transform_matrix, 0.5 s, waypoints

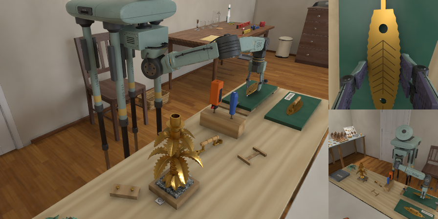R 556 475 824, 0 1 -100, 99 14 0, 53. Base. Camera 1016 -813 1367, -59 65 -48, 75 67 -1
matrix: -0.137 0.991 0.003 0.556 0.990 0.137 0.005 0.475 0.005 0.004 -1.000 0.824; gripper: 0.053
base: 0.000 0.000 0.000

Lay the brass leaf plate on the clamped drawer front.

matrix: 0.006 1.000 0.002 0.559 1.000 -0.006 -0.001 0.457 -0.001 0.002 -1.000 0.816; gripper: 0.036
base: 0.000 0.000 0.001
